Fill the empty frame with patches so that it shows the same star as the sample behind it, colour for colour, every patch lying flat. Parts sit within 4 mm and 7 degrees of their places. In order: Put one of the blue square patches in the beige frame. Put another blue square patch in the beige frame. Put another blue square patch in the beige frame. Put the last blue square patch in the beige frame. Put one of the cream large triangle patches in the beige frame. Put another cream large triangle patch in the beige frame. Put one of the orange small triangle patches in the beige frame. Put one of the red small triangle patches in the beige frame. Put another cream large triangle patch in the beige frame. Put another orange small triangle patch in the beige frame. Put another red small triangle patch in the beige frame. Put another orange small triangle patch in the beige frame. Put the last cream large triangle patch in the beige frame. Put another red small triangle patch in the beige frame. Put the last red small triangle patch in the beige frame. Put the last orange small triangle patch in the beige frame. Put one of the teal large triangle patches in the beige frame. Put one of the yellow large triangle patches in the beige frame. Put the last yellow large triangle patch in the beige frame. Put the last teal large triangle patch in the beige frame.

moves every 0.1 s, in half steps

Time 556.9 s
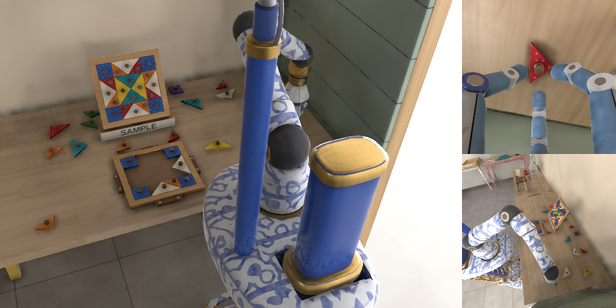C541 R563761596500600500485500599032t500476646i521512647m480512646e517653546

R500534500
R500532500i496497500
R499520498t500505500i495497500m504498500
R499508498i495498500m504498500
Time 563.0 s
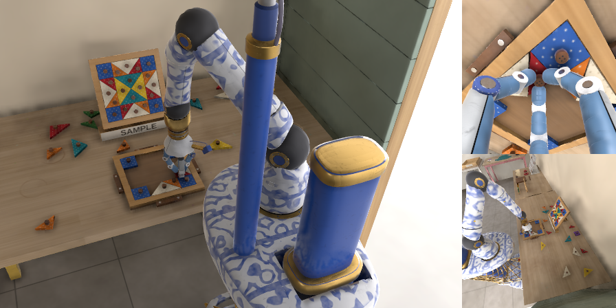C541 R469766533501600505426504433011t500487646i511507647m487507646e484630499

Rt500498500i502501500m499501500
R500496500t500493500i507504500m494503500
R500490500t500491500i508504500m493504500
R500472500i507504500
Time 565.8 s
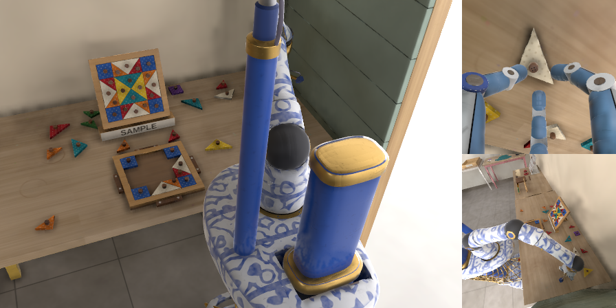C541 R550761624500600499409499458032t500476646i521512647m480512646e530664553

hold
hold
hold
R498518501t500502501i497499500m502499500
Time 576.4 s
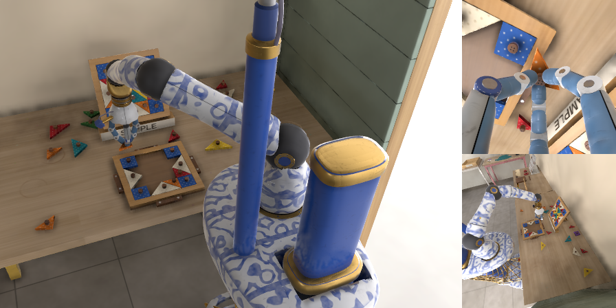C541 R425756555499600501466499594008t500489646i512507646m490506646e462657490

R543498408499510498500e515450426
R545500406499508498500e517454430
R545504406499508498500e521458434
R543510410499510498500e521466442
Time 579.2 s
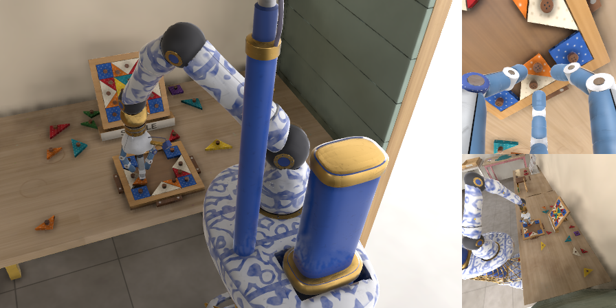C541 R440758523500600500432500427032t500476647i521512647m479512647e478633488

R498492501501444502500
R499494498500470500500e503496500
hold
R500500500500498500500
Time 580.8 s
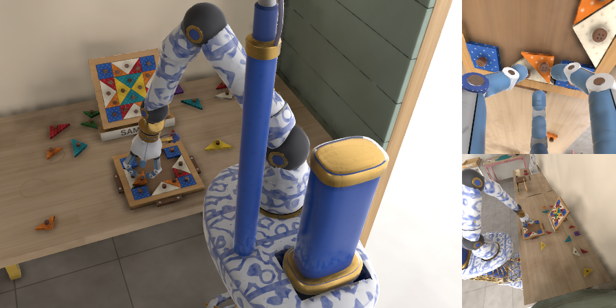C541 R441758524475596511501511401032t500476647i521512647m479512647e489626498

R502498499506492511500
hold
hold
R501502502500500500500
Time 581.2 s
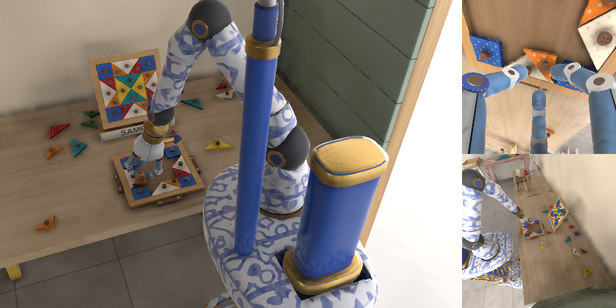C541 R441758523471595513504514401032t500476647i521512647m479512647e491626501

hold
hold
R502504499
R503508498
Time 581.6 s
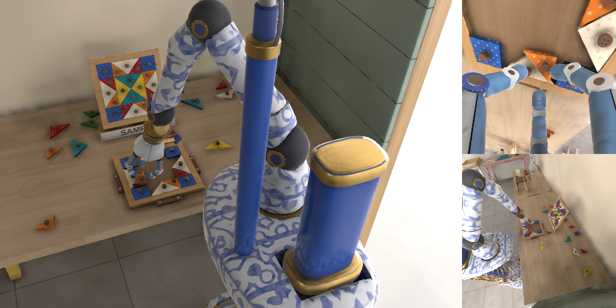C541 R441759524471595513504514401032t500476647i521512647m479512647e491626501

R505510496
R505510496502500499500
R505510496
R503512498
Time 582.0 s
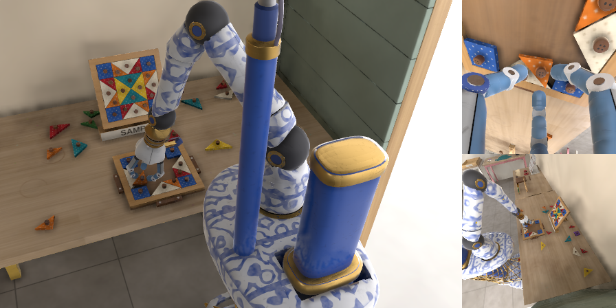C541 R442761523471595513504515401032t500476647i521512647m479512647e490627501

R500512500
R497510502
R497510502
R498510501
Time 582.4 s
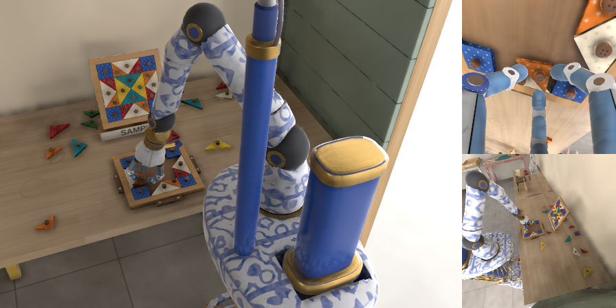C541 R442764523471595513504515401032t500476647i521512647m479512647e488629503

R497510500
R496508501
hold
hold
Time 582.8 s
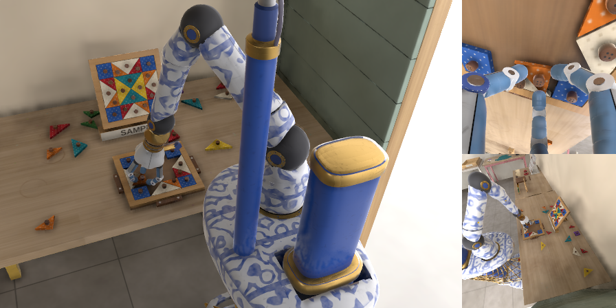C541 R441765523471595513504515401031t500476647i521512647m480512647e487630503

hold
Rt500505500i495497500m504497500
hold
Rt500505500i495497500m504497500
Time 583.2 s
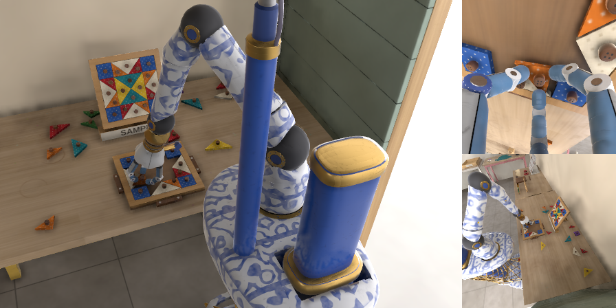C541 R441765523471595513504515401025t500480647i518510647m482510647e487630503

Rt500505500i495497500m505498500
Rt500505500i495497500m505498500
Rt500505500i495497500m505498500
Rt500505500i495497500m505497500
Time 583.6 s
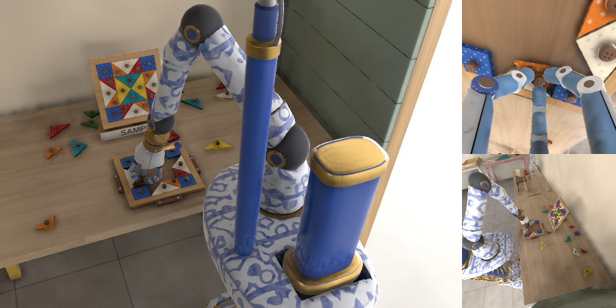C541 R441765523471595513504515401015t500485647i513508647m486508647e487630503

Rt500505500i495497500m505497500
Rt500500499i499499500m502498500
Rt500504497i493496496m506497496
Rt500509495i488493492m511494493
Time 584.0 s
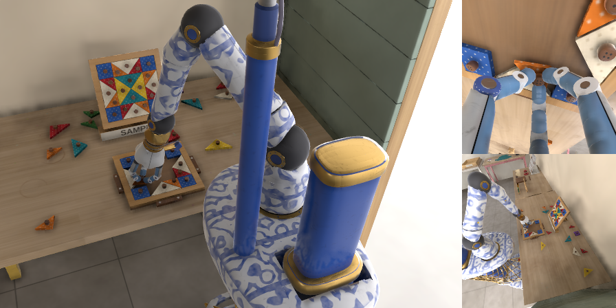C541 R441765523471595513504515401010t500486647i511506648m489506647e487630503

Rt500512494i485492490m514492491
R502496499i486492491
R504490499
R504480499
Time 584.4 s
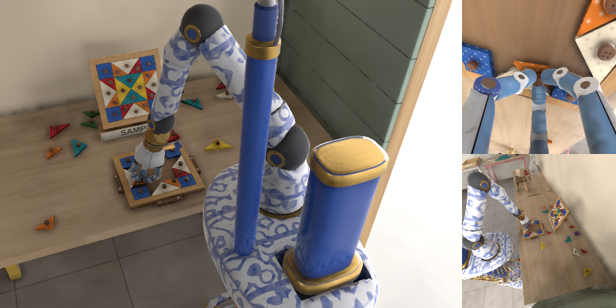C541 R442764523471595513504515401008t500488646i510506646m489506646e487630503

R503466500
R502470499499500496500
R499488498496500491500
R496502498492500483500
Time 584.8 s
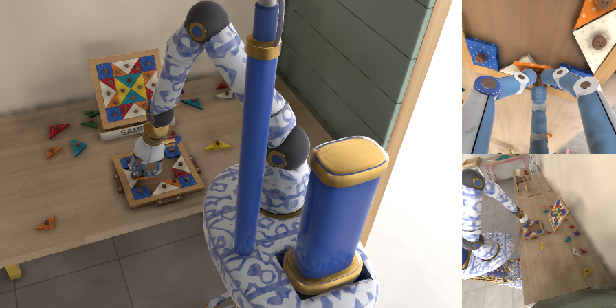C541 R442759523474596512505514401008t500488646i510506646m489506646e489626499

R494504499488500474500e464516469
R493502498486498468500
R493500498486498468500
R494500499492500476500
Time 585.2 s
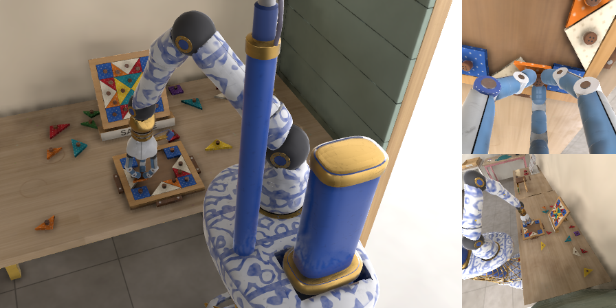C541 R441760522494600502507503400008t500488646i510506646m489506646e482631494

R496502498497502490500
R498502497500502497500
hold
hold
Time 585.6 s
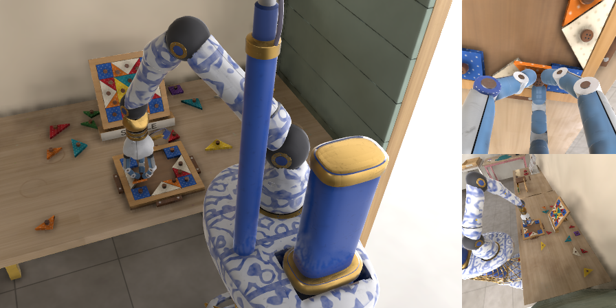C541 R441760522499600501506501400008t500488646i510506646m489506646e480632493

R500500500
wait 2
R500502500
R500508500500502503500
R500510500
R502510499
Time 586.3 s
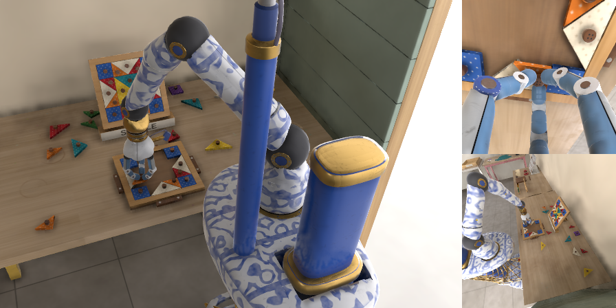C541 R440762522498600501505501400008t500488646i510506646m489506646e479633493

R502510499498500501500
R500512500
R500512500
R500510500
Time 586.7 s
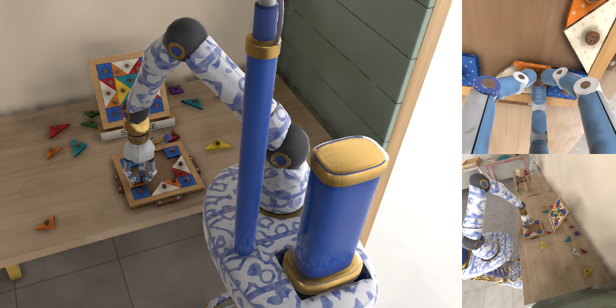C541 R440764522498600501505501400008t500488646i510506646m489506646e478634495

R500510500
R499510498
R498504494
R496500491
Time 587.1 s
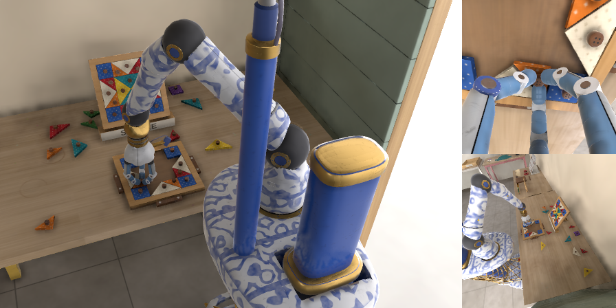C541 R440766521498600500505501400008t500488646i510506646m489506646e477635495

R497500492
R498500497
hold
hold
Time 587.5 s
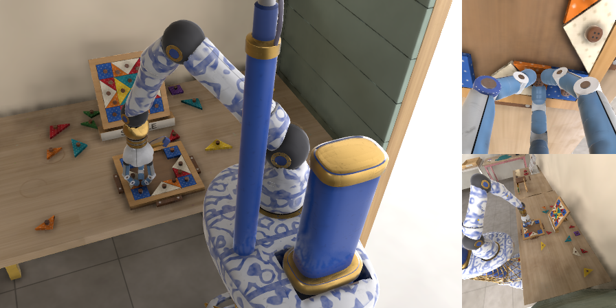C541 R440766520498600501505501400008t500488646i510505646m489506646e477636495

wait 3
R500500497
hold
hold
Rt500510495i488493493
Rt500505498i494497497m506496497
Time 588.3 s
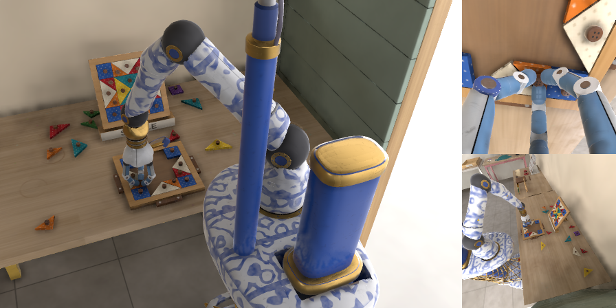C541 R440766520498600501505501400008t500488646i510505646m489506646e477635494

R500502500t500499500i500501500m500500501
Ri501501500m499501500
R500500500t500499500i501501500m499501500
Rt500498499i502501499m498501499
Rt500497500i503502500m497502500
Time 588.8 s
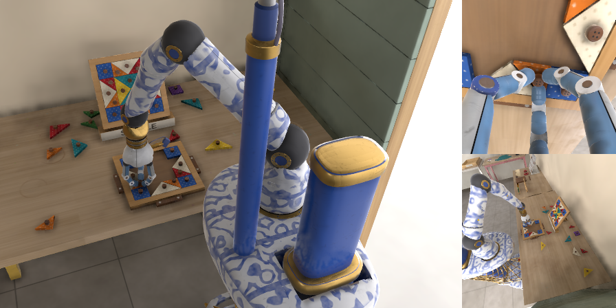C541 R440766520498600501505501400012t500485646i512506647m487507647e477636494

R500496500t500490500i510506500m492505500
R500488500i509505500
R500472500t500494500i506504500
R500458500
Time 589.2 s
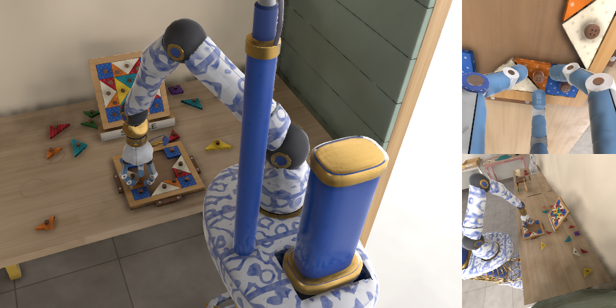C541 R439764520497600501505501400031t500476646i520511646m480511647e479634494

R502460499500500497500
R501470502499500496500e507490482
R498484501499500496500e500496487
hold
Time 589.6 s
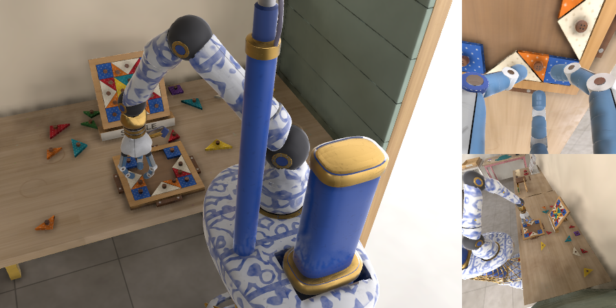C541 R440757520499600500505500400032t500476646i521512646m479512647e481631491

hold
hold
hold
B505502500
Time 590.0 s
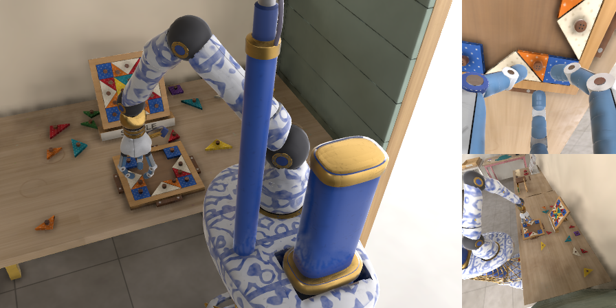C541 R440757520500600500505500400032t500476646i521512646m479512647e481631491

B512507500
B521512501
B528515501
B534518501
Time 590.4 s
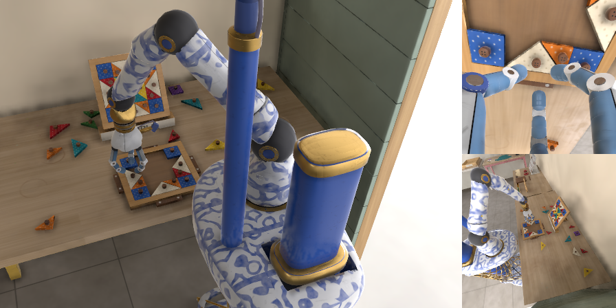C541 R431757527500600500505500400032t500476646i521512646m479512647e473631496

R501500502 B538521501
B541522501
B541522501
B539521501
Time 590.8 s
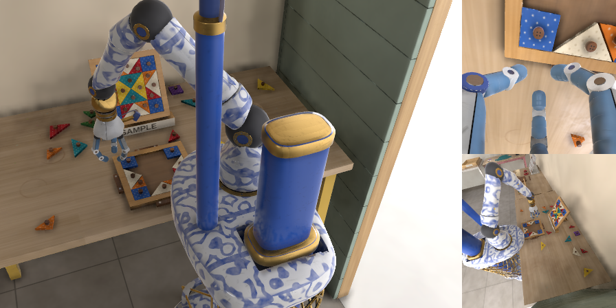C541 R417757538500600500505500400032t500476646i521512646m479512647e458631509

B534519501
B528516500
B521512500
B513507500
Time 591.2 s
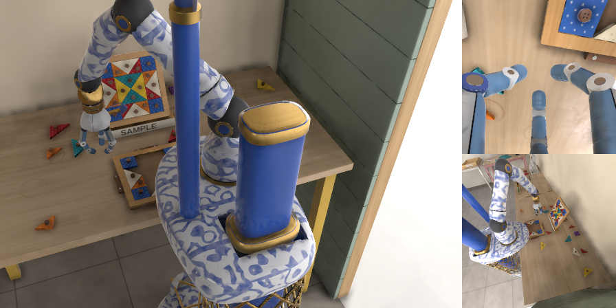C541 R405757547500600500506500400032t500476646i521512646m479512647e447631517

hold
hold
hold
hold
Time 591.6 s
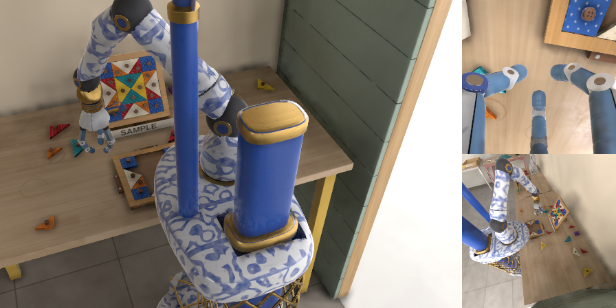C541 R405757547500600500505500400032t500476646i521512646m479512647e446631518

R524500505500510500500
R553500510500520500500
R586498518500532500500
R609498526500540500500
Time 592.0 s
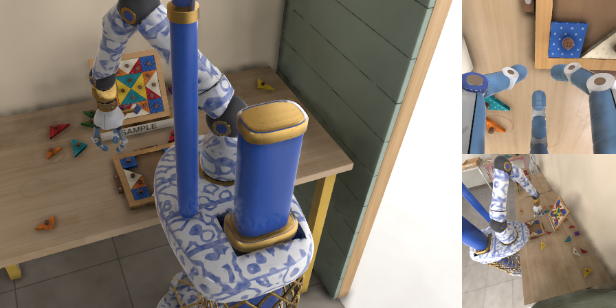C541 R415757549500600500491500400032t500476646i521512646m479512647e450627520

R621498532500540500500
R622498539499538498500e546476528
R618500547499536498500
R611500552500532497500
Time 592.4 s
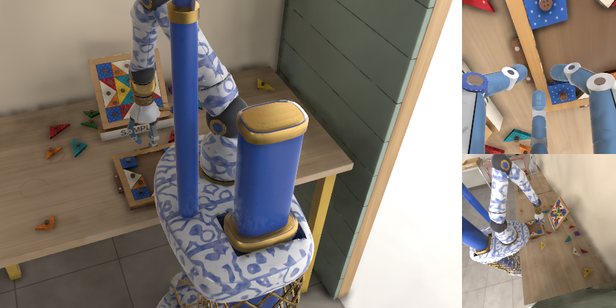C541 R445757558499600500460500408032t500476646i521512646m479512647e462622527

R608500561500530497500
R603500571500526500500
R592500583500524500500
R581500595502520499500e527514550
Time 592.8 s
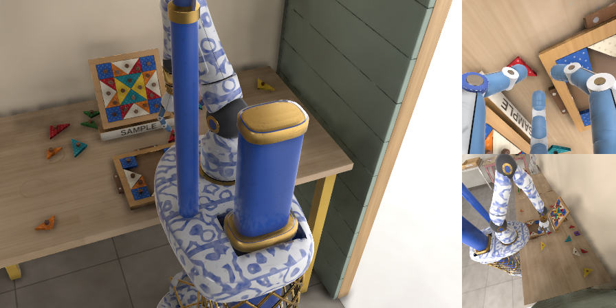C541 R466757574499600500443499418032t500476646i521512646m479512647e473621538

R563500605500518497500
R548500614500514500500
R525502621500512500500
R505502624502510499500
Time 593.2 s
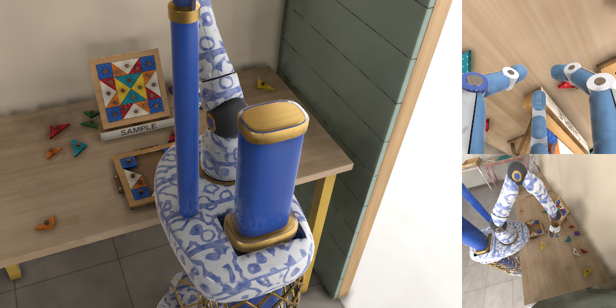C541 R475757596499600499436499423032t500476646i521512646m479512647e476628550

R484500622502506499500e480554550
R467500620503504500500e475560546
R448500614e474564545
R433500607503498500500e472570543
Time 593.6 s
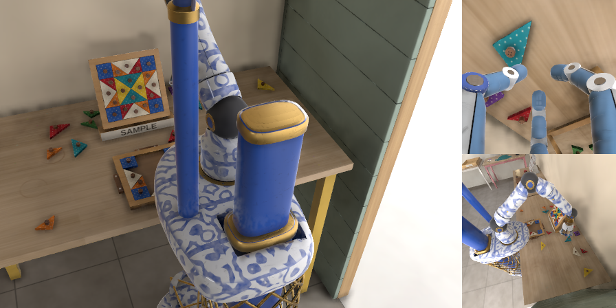C541 R468757625500600499434500425032t500476646i521512646m479512647e471641561

R417500597501496502500e469576538
R405502581501494502500
R392508556503490500500
R387516529504488502500
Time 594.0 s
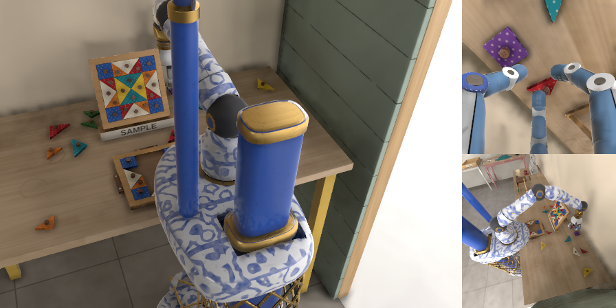C541 R450757639501600499437500422032t500476646i521512646m479512647e464658569

R411520501502490503500
R445520484
R474512485501498502500
hold
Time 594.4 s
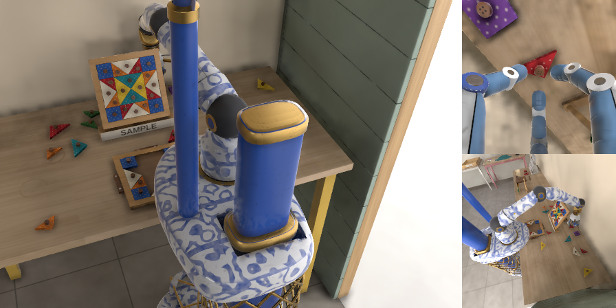C541 R437761638500600500441500419032t500476646i521512646m479512647e460664569

hold
hold
hold
hold
R497518500500498500500t500505500i496498500m505497500
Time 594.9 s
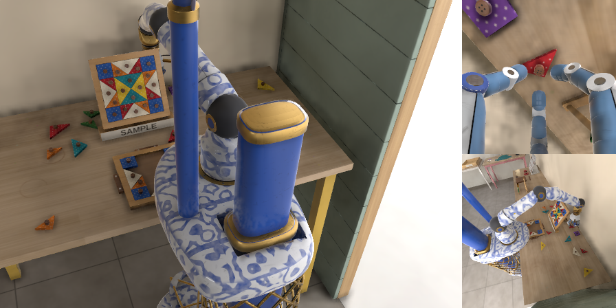C541 R437762638500600500441500419032t500476646i521512646m479512647e460664568

R496534501
R498532501i496498500m505497500
R500520500t500505500i496497500m505497499
R500508500i496498500m505497499
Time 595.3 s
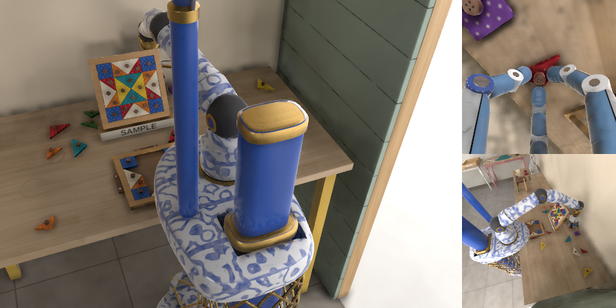C541 R437768638500600500442500419019t500483646i516509646m486508647e459668570

Rt500505500i496497500m505497500
Rt500505500i496498500m504498500
R502500499t500505500i496498500m504498500
Rt500505500i496497500m505497500
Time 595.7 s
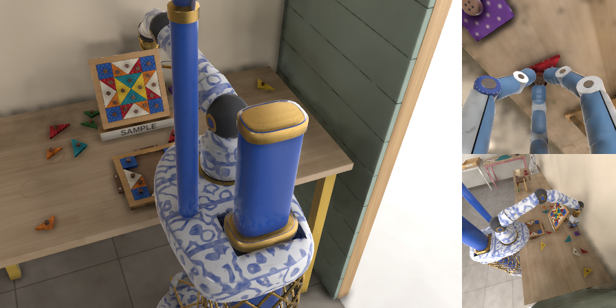C541 R437768639500600500442500419010t500487647i512507647m489506647e459668570

R500498500t500503498i495497497m505497497
R500492500t500507496i491494494m510494494
R500482500t500510494i486492491m514492490
R500470500i487493492
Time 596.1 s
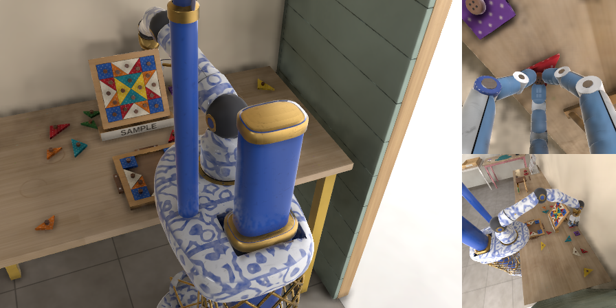C541 R437766639500600500442500419008t500488646i512506646m491505646e459667569

R504464502500502500500m513493492
R522460509500516500500m512493493
R546460518500536500500
R579474529500560500500e522486509
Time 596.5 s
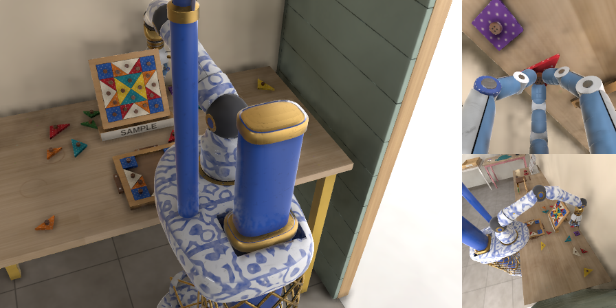C541 R443757641499600500428500431008t500488646i511506646m491505646e462662569

R605492534500580500500
R617500530499586498500
R623500518499584498500
R622500496500580500500
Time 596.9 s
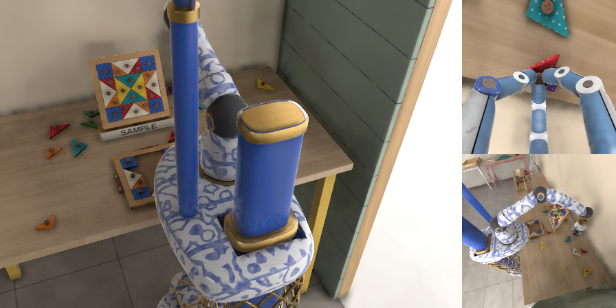C541 R466757646500600501402500479008t500488646i511506646m491505646e469659572

R616498471500576500500e524460492
R597498435499572498500e506448475
R573500408499570498500e496436461
R541498387499566498500e484434449
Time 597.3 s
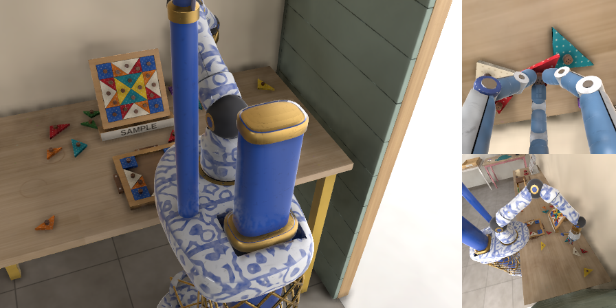C541 R487757633499600502406498534008t500488646i511506646m491505646e472648567

R513498378497560500500e477436440
R490498373497556500500e472444436
R475498374496554498500
R465498376496550498500
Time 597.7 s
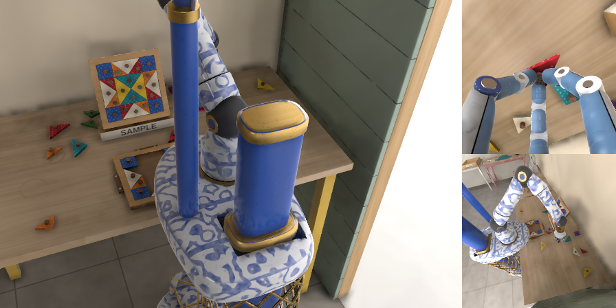C541 R486757604499600502434497575008t500488646i511506646m491505646e467635554

R456500378497546500500
R449500381497540500500
R442500386497536500500e473470423
R437500390497532500500e471474422
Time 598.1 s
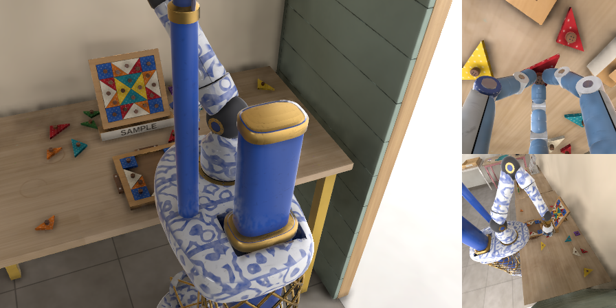C541 R474757579499600503459497591008t500488646i511506646m491505646e463626538

R433498390497528500500e476478421
R429498395498524501500e479480421
R426500398498520501500e480486420
R421500401498516501500e479492416
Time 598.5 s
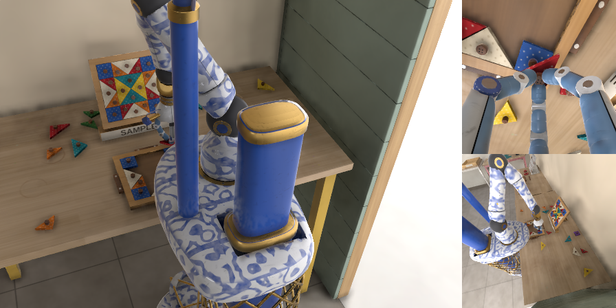C541 R458757557498600503476497597008t500488646i511506646m491505646e458622520

R418500407500512500500
R411504411
R410510420
R427516439498496501500
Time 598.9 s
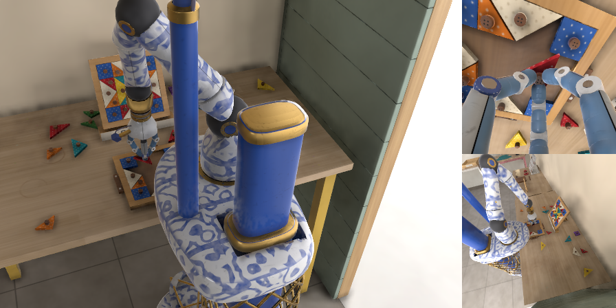C541 R439758539499600504479496598008t500488646i511506646m491505646e452623502

R451520462
R475514484
R492504496
hold
